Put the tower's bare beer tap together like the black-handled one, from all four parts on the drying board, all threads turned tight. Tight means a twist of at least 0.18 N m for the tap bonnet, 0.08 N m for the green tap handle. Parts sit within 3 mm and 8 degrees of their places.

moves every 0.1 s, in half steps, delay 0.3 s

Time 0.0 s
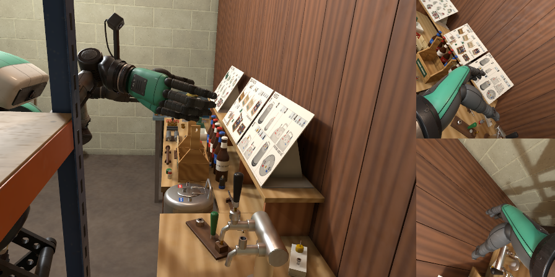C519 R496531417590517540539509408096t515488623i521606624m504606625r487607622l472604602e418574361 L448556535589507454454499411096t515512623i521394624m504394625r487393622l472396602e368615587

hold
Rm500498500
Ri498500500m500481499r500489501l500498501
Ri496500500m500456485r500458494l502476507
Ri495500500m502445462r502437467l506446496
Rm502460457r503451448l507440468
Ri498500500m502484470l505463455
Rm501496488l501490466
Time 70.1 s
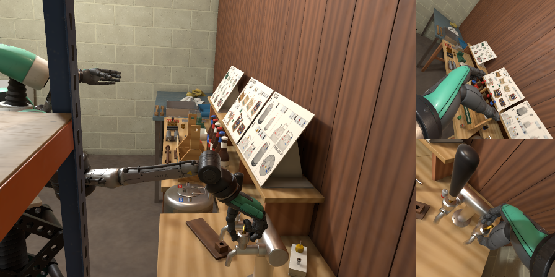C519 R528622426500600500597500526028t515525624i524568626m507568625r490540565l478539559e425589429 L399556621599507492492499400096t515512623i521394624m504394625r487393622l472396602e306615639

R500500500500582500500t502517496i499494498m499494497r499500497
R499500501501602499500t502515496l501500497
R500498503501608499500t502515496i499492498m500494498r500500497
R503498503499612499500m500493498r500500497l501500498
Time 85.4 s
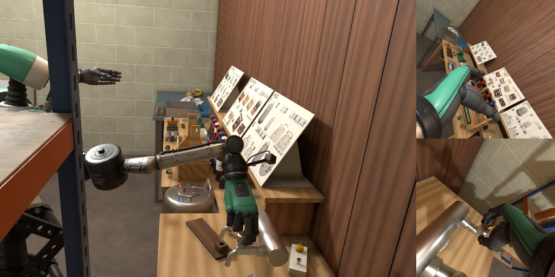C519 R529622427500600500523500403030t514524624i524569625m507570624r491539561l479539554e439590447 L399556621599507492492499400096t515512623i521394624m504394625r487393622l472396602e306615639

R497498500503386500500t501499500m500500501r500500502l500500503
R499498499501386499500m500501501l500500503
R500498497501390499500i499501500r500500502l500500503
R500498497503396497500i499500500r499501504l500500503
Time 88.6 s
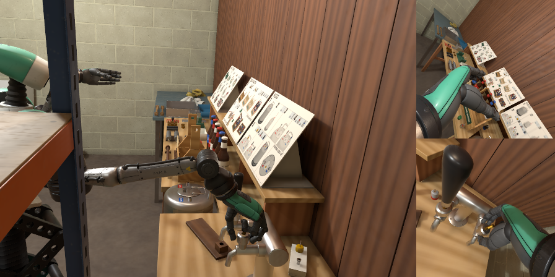C519 R528622426499600500599501511032t515523624i524570626m506570625r490540564l478540557e423589427 L399556621599507492492499400096t515512623i521394624m504394625r487393622l472396602e306615639

R499500499500518500500t501509497i499496498m500498498r500501498l500501498
R499500499500554500500t501515496i499494498m500495497r500500497l500500497
R500500500500586500500t501515496i499493498m500494498r500500497l501500497
R500498503500604500500i499492498r500500497l501500498
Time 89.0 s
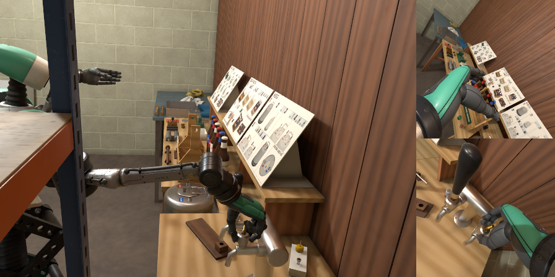C519 R529622426500600501596500528025t515525624i524566625m506566625r490540566l479539559e425589429 L399556621599507492492499400096t515512623i521394624m504394625r487393622l472396602e306615639

R501498501500610500500r500500497l501501498
R503498503499612499500t503514497m500493498r500500497l500500498
R503498503497614500500r500500497l500500498
R501498501499614501500
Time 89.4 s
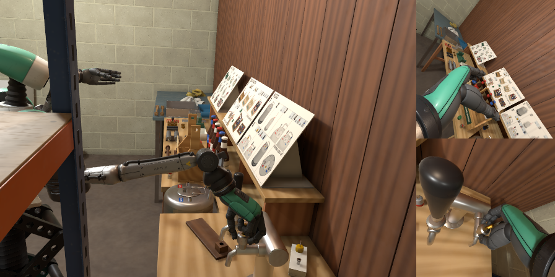C519 R528622426500600501594501466023t514527624i524565625m506566625r490540562l479539556e422588426 L399556621599507492492499400096t515512623i521394624m504394625r487393622l472396602e306615639

R500498503499606501500t503511497i499495499m500496498l500500499e575506600
R498498504499572501500t501504499i500499499m500499499r500500501
R498496504499534501500t500499500i500501500m500501500l500500501
Rt499498500i500501500
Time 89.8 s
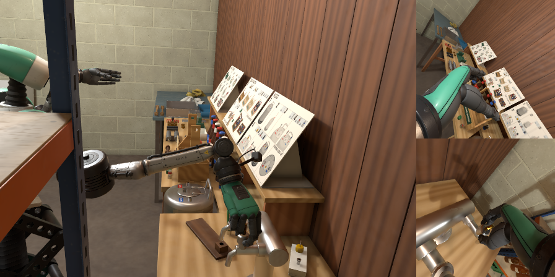C519 R529622426501600501540501409023t514527624i524564625m506566625r490540559l479540554e433591437 L399556621599507492492499400096t515512623i521394624m504394625r487393622l472396602e306615639

Rt500497500i500502500m500501500
Rt500497500i500502500m500501500
Ri500502500
Rm500501499
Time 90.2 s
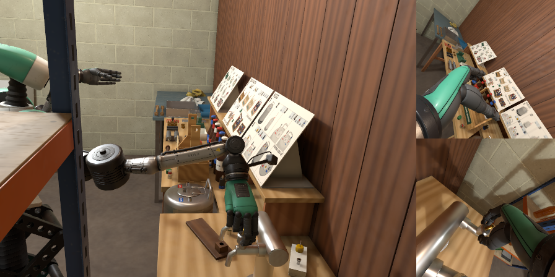C519 R529622426500600501518500402026t514525624i524566625m506568625r490540560l479540554e440590448 L399556621599507492492499400096t515512623i521394624m504394625r487393622l472396602e306615639

R500500500500496500500
R500500500500486500500
R499500499500450500500
R499500499501412501500m500499500
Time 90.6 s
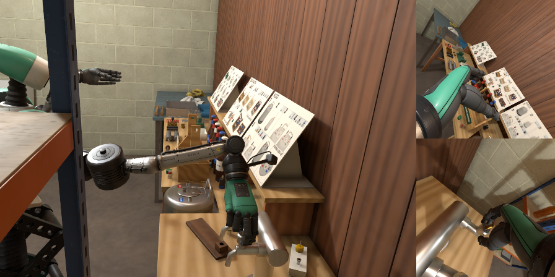C519 R529622427500600500518500402031t514523624i524569625m506570625r490540560l479540554e440590448 L399556621599507492492499400096t515512623i521394624m504394625r487393622l472396602e306615639

R497500497503392500500
R497498497503388500500i500501500m500500501r500500502l500500502
R497498497501388499500t501500500
R499498499501388499500i500501500r500500502
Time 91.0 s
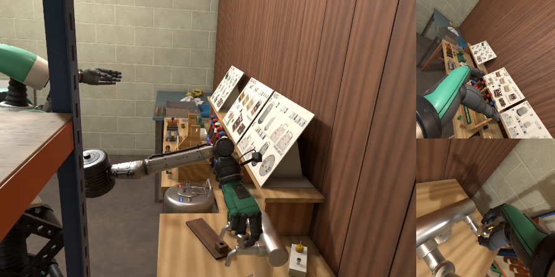C519 R529622427499600500558500419031t514523624i524569625m506570624r490540560l479540554e433591438 L399556621599507492492499400096t515512623i521394624m504394625r487393622l472396602e306615639

R501498499504392499500i500501500r500500502l500500502
R501498499504400499500i500499500m500499500r500500504l501499504
R501498499503428497500t500504500i500496500m500495500
R501498499500462497500m500495500
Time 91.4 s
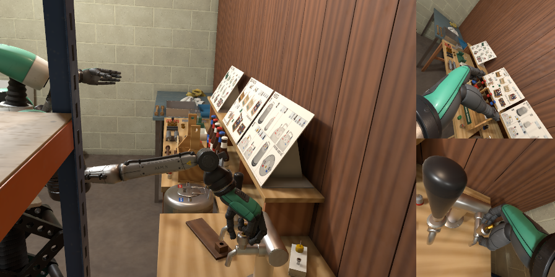C519 R528622426499600499599501486032t515523624i524570625m506570625r491540562l478540556e422588427 L399556621599507492492499400096t515512623i521394624m504394625r487393622l472396602e306615639

R499498499500486500500t500504500i500496500m500495500
Rt500501500i499500500m500499500
Rt501509498i499496499m500495498r500501499l500501498
Rt501517495i499492498m500491496r500500497l500500497
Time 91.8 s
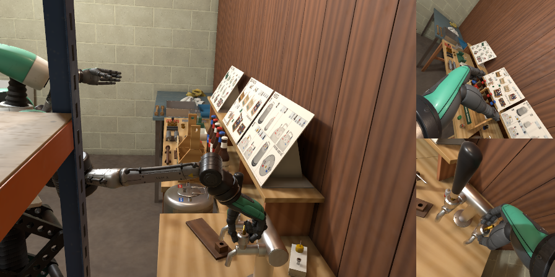C519 R529622426500600500596500529026t515525624i524566625m506566626r491540566l479539560e425589429 L399556621599507492492499400096t515512623i521394624m504394625r487393622l472396602e306615639

Rt502522493i499490497m499489495
Rr500500497l501500497
Rt501521494i499489497m500488496r500500497
Rl501501497
Rm500489496r499500497
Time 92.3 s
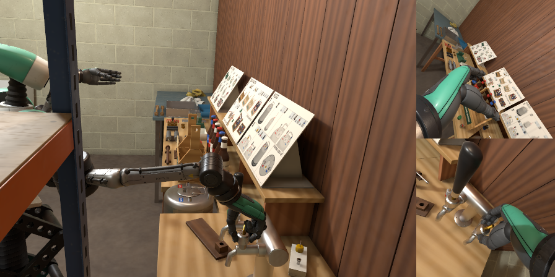C519 R528622426500600500595500530023t516527624i524565625m506565625r491540564l479539557e426589430 L399556621599507492492499400096t515512623i521394624m504394625r487393622l472396602e306615639

R500498500
Rr500501497l500500498
hold
R500498500500506500500
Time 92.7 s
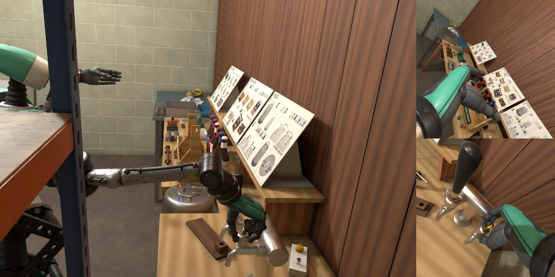C519 R529622426500600500596500530022t516527624i525564625m506564625r490540560l479540554e426589429 L399556621599507492492499400096t515512623i521394624m504394625r487393622l472396602e306615639

R500498500500524500500r499501499l500501499
R500498500499542499500
R500498500499550499500
R500498500501552499500t502522493i498491497r500501499l500501499
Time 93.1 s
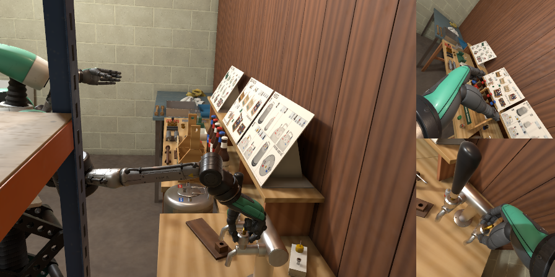C519 R529622426500600500597500526022t515527624i525564625m506564625r491541558l479540552e425589429 L399556621599507492492499400096t515512623i521394624m504394625r487393622l472396602e306615639

R500498500501552499500
R500498500500552500500
R500498500500552500500
R500498500500552500500
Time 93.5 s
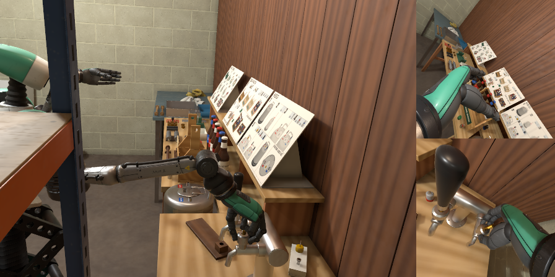C519 R529622426500600501600500490021t514527624i525564625m506564625r490542557l478541551e422587426 L399556621599507492492499400096t515512623i521394624m504394625r487393622l472396602e306615639

R500498500500552500500
R500498503499552501500
R500498503499552501500t504522493r500501499
R500498503500552500500
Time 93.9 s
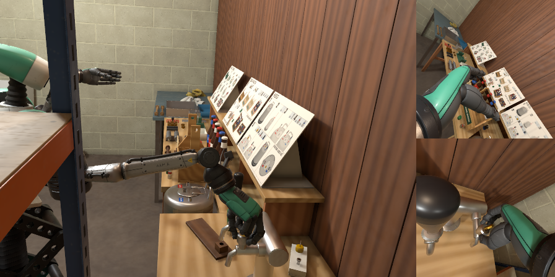C519 R529622426501600501589500454021t513527624i525564625m506564625r490542556l478542551e423588427 L399556621599507492492499400096t515512623i521394624m504394625r487393622l472396602e306615639

R500498503500552500500
R500498503500552500500
R500498503499552501500
R500498503499552501500t506522493i497491497
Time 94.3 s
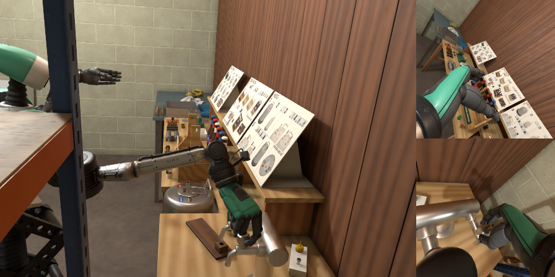C519 R529622426501600500566500425021t513527624i525564625m506564625r490543556l478542551e428590432 L399556621599507492492499400096t515512623i521394624m504394625r487393622l472396602e306615639

R500496503500552500500
R500496503500544500500
R500496503500526500500
hold
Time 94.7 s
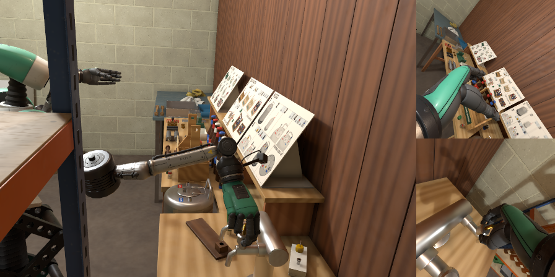C519 R529622426501600500533500406022t514527624i524564625m506564625r490543556l478542551e436592441 L399556621599507492492499400096t515512623i521394624m504394625r487393622l472396602e306615639

hold
R500498500500500500500
hold
R499498501
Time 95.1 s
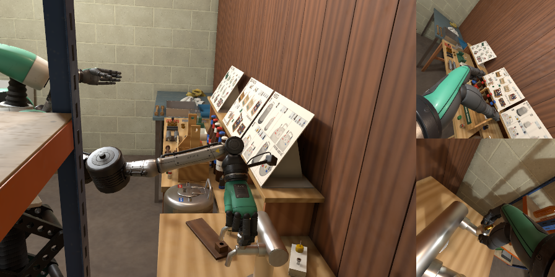C519 R529622426501600500517500401022t514527624i523564625m506564625r490543556l478542551e440592448 L399556621599507492492499400096t515512623i521394624m504394625r487393622l472396602e306615639

hold
hold
R500498503501496501500t502511497i499495498m500495498
R501496504501494501500t499500500i500499500m500500501
R501496504500492500500t500499500i500501500m500501500
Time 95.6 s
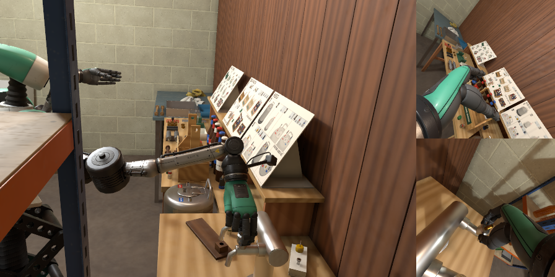C519 R529622426501600500517500401022t515527624i523564625m506564625r490543556l478542551e440593448 L399556621599507492492499400096t515512623i521394624m504394625r487393622l472396602e306615639

R501498504500492500500t500498500i500501500m500501500
R501500501500490500500t500498500i500501500m500501499
R501500501500484500500t500497500i500502500m500502499
R500502500501452501500i500503500m500502499
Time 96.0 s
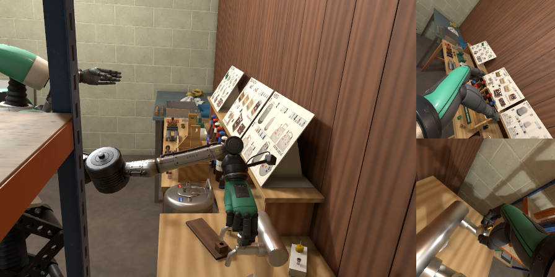C519 R529622426501600500520500402025t514526624i523566625m505566626r490543556l478542551e440592447 L399556621599507492492499400096t515512623i521394624m504394625r487393622l472396602e306615639

R499502499501414501500i500502500
R496498496503396500500
R496496496503392500500m500501500r500499504l500499503
R497498497501390499500m501501500r500499503
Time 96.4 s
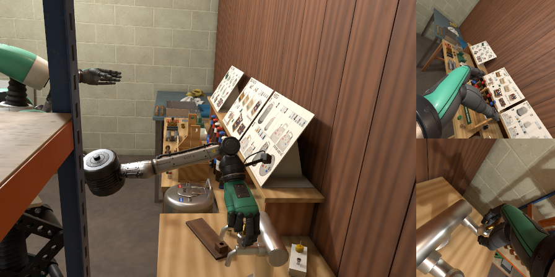C519 R529622427500600500537500407030t514523624i523569625m505570625r490543556l478542551e436593442 L399556621599507492492499400096t515512623i521394624m504394625r487393622l472396602e306615639

R499498499501392499500r500498506l501498506
R500498497501396499500i500501500r500499504l500499504
R502498496504402499500t501501500i500499500m500499500r500499506l501499505
R500498497503428497500t501505500i500495500m500495500
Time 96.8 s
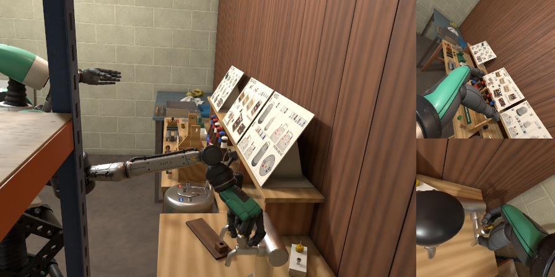C519 R528622426499600500592501460032t514523624i523570625m506570625r490542558l478541553e423587427 L399556621599507492492499400096t515512623i521394624m504394625r487393622l472396602e306615639

R500498500501464499500
R500498500500488500500t500504500i500495500m500495500r500500501l500500501
Rt500502500i500499500m500499500
Rt501511497i499495498m500496498r500500499l500500499
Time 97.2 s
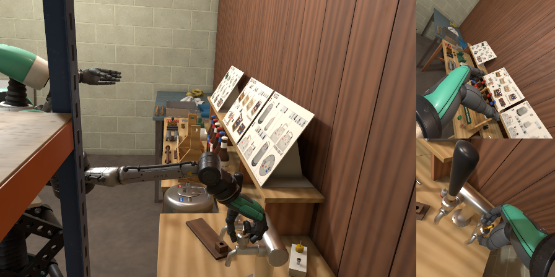C519 R529622426500600500597500525029t515524624i524568625m506569625r490540565l479539559e424588428 L399556621599507492492499400096t515512623i521394624m504394625r487393622l472396602e306615639

Rt501519494i499491497m500492496r500500497l500500497
R500500500500502500500t502523493i499489497m500491496l501500497
R500498500500518500500i499490497r500500497l501501497
R500498500500538500500t501522493i498489497m499490497r500500497
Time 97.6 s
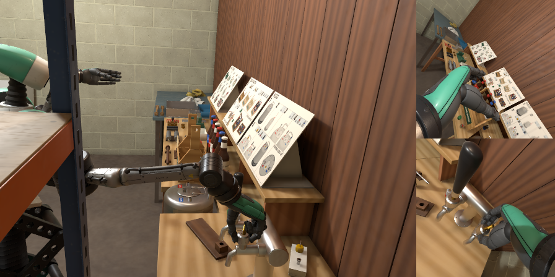C519 R529622426500600500595500530024t516526624i523565625m506566625r490540565l479539559e425588429 L399556621599507492492499400096t515512623i521394624m504394625r487393622l472396602e306615639

R500498500500548500500l500500498
R500498500499550499500t503522493r500500497l500500498e485498487
R500498500499552499500
R500498500501552499500r500501497l500501498
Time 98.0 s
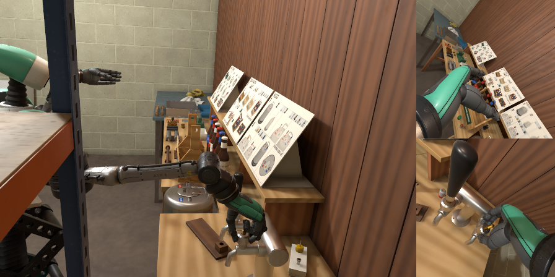C519 R528622426500600500599500513022t514527624i524564625m506565625r490540561l479540555e423587428 L399556621599507492492499400096t515512623i521394624m504394625r487393622l472396602e306615639

R500498500500552500500
R500498500500552500500
R500498500500552500500t506522493r499501499l500501498
R500498500500552500500
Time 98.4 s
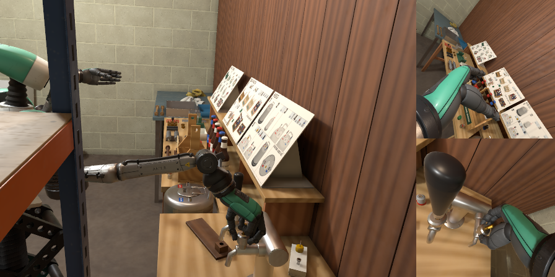C519 R528622426501600500597500476022t513527624i524564625m506565625r491541558l479540553e421587426 L399556621599507492492499400096t515512623i521394624m504394625r487393622l472396602e306615639

R500498500500552500500
R500498500500554500500t509522493r500501499
R500498500499554501500
R499498501499552501500
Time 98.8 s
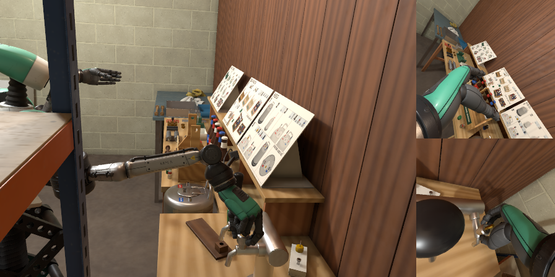C519 R529622426501600500584500446021t511528624i524564625m506565625r490542557l478541551e424588428 L399556621599507492492499400096t515512623i521394624m504394625r487393622l472396602e306615639

R499498501500540500500
R499500499500482500500t511522493m500489495
hold
Rt513522493
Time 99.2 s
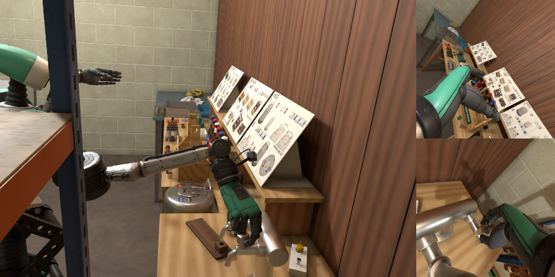C519 R529622426501600500555500417021t510528624i524563625m506566626r490542556l478541551e431591435 L399556621599507492492499400096t515512623i521394624m504394625r487393622l472396602e306615639

hold
hold
R501498501500512500500
R501498501500524500500
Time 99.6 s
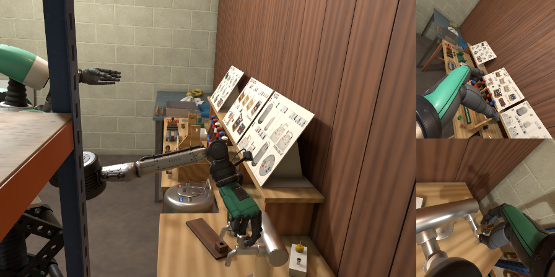C519 R529622426501600500565500424022t514528624i524564625m506565625r490542556l478541551e429591433 L399556621599507492492499400096t515512623i521394624m504394625r487393622l472396602e306615639

R503498503500530500500
R500498503500530500500t503520494
R499498501500530500500t500519494m500488495
R497498503500530500500t495514495m500487495
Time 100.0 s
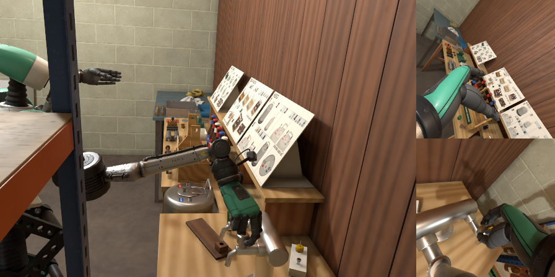C519 R529622426501600500556500417020t520529624i524563625m506566625r490542556l478541551e431591435 L399556621599507492492499400096t515512623i521394624m504394625r487393622l472396602e306615639

R496498501499530501500
R496498501499530501500
R496498501499530501500t496515495m499485494
R493496501500528500500
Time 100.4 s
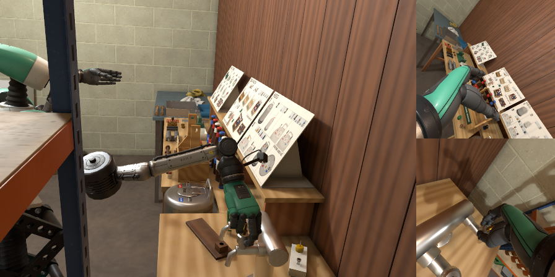C519 R530622427501600501538500407016t522533623i523561625m507567625r490542556l478541551e436593441 L399556621599507492492499400096t515512623i521394624m504394625r487393622l472396602e306615639

R493496501500518500500
hold
Ri499494498m499483493
hold
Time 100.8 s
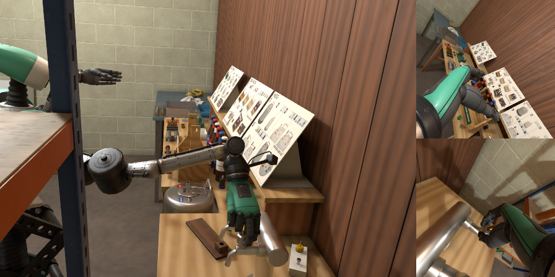C519 R530622427501600501519500402017t517532623i523561624m507569626r490542556l478541551e441593449 L400556621599508492492499400096t515512623i521394624m504394625r487393622l472396602e306615639

R496496501500500500500
hold
hold
hold
R497496500500500500500
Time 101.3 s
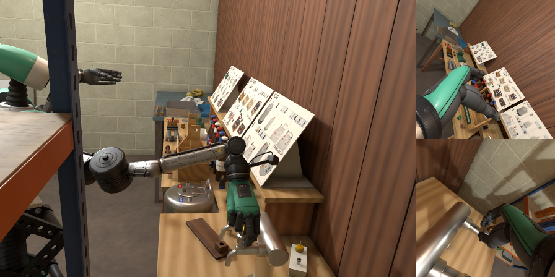C519 R530622427501600501518500402017t517532623i524561624m507569626r490542556l478541551e441593450 L400556621599507492492499400096t515512623i521394624m504394625r487393622l472396602e306615639

hold
Rt499516495i499496499
Rt500518494i499494498m498481493
R497498500
hold
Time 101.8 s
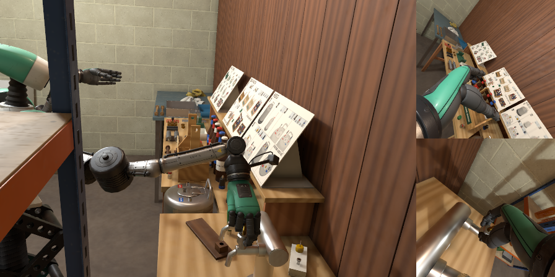C519 R531622427501600501518500402017t516531623i524559624m507568626r490542556l478541551e442593451 L399556621599507492492499400096t515512623i521394624m504394625r487393622l472396602e306615639

hold
Rt500518494i499497499
hold
R496498501t500510497i499498499m500489496
R491498502499498501500t500501500i500499500m500499500
R490498501499496501500t500499500i500501500m500501500
R492498500501494501500t500498500i500501500m499501500
R490500498501492501500t499498500i500501500m499501500
R492500497500492500500t500497500i499501499m500501499
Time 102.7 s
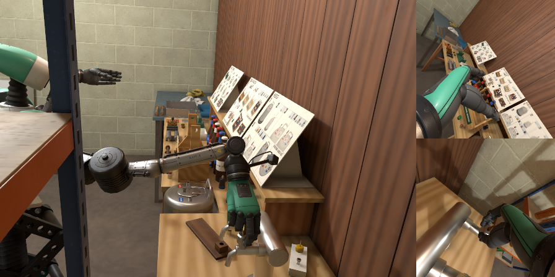C519 R530622427501600500519500402019t517531624i524560625m507570626r490542556l478541551e441593450 L399556621599507492492499400096t515512623i521394624m504394625r487393622l472396602e306615639

R493502495500472500500t500496500i499501499m500503499
R497502497501434501500t499496500m500502500
R497500497501404501500t499498500m500499500
R496498498503392500500
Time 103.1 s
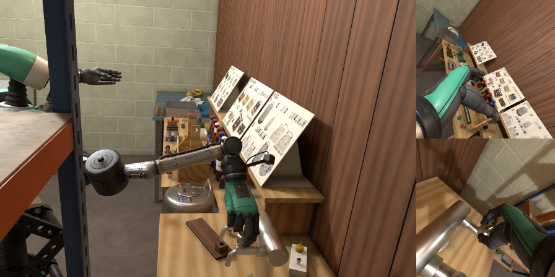C519 R529622427501600500526500403026t517527624i524565625m506571626r490543556l478541551e439594447 L399556621599507492492499400096t515512623i521394624m504394625r487393622l472396602e306615639

R496498498501408499500t499499500i500503501m500495499r500498510l501498509
R499498501501446499500i500503501m500494499
R500498503501478499500m500495500
R501500501501492499500m500496500l500500502
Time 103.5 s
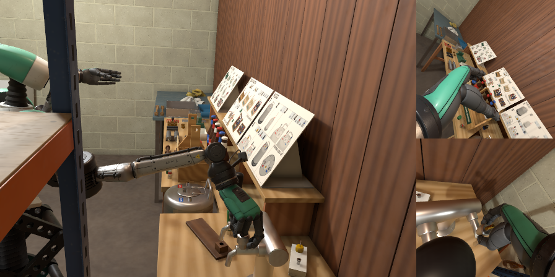C519 R529622426500600500579500439029t516524624i524566624m506571626r490542556l478541551e427589431 L399556621599507492492499400096t515512623i521394624m504394625r487393622l472396602e306615639

Rt500502500i500499500m500499500
Rt500510498i499495499m500496498r500500498l500500498
Rt501518496i499491498m500493497r500500497
R500498500500506500500t500510498i500496499m500496498r500500497l501500497
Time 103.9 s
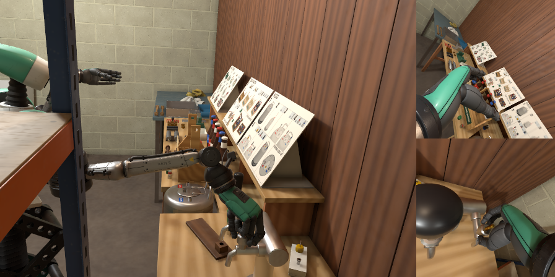C519 R529622426501600500588499453028t515523624i524568625m506566625r490540566l479539560e423586427 L399556621599507492492499400096t515512623i521394624m504394625r487393622l472396602e306615639

R501498501500518500500t500511497i500496499m500495498r500500497
R503498503500528500500t501512497m500494498r500500497l501501498
R501498504500530500500t502514497i499495499r500500497l500500498
R501498504500530500500t503516496i499495498m500492497r500500497l500500498
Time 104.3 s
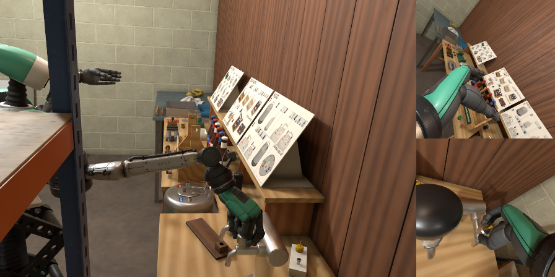C519 R529622426501600500587499450023t515526624i524565625m506566625r490540563l479539557e423586427 L399556621599507492492499400096t515512623i521394624m504394625r487393622l472396602e306615639

R503498506500532500500t504518495i499494498m499491496l500500498
R503498506500532500500t506519495i499493498m499490496r500501497l500501498
R501498504500532500500t507521494i499491498m499487496l500501498
R501498504500532500500t508521494l500501498
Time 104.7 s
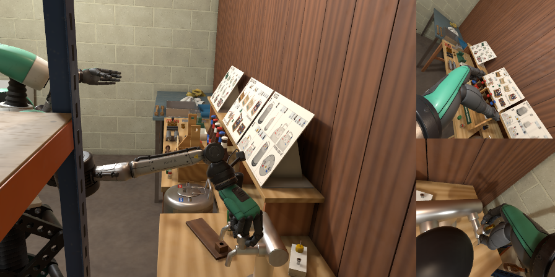C519 R529622427501600500574500433022t512527624i524564624m506566625r490540559l479540554e426589430 L399556621599507492492499400096t515512623i521394624m504394625r487393622l472396602e306615639

R501498504500532500500
R501498504499528501500t511520494m500486495r500501499l500501499
R500500503499520501500
R497500503500514500500t505518494i498493498m500484493r499501499
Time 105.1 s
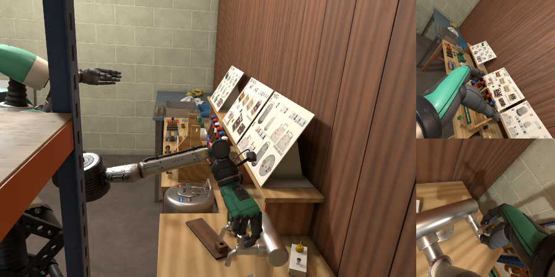C519 R529622427501600501557500418021t510528623i524562625m506567626r490541557l478541552e431592435 L399556621599507492492499400096t515512623i521394624m504394625r487393622l472396602e306615639

R497498503500512500500
R496498504500510500500t497514496m499483493r500501499
R496498504500510500500
R496498504500516500500t496514495r500501500
